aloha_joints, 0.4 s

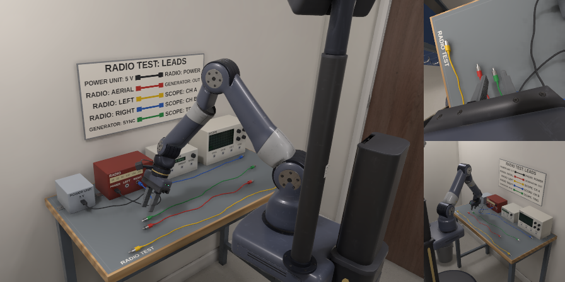R joints -14 50 91 42 36 -103, 506 206 58, 6 42 -90, 99 -11 1, 31. Torso joints 577. Base. Camera -333 875 744, 59 -72 -37, -76 -65 4
[-0.250, 0.866, 1.596, 0.731, 0.635, -1.802, 0.28, 0.577, 0.000, 0.000, 0.000]

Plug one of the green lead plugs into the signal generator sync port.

[-0.248, 0.873, 1.592, 0.719, 0.647, -1.814, 0.28, 0.577, 0.000, 0.000, 0.000]
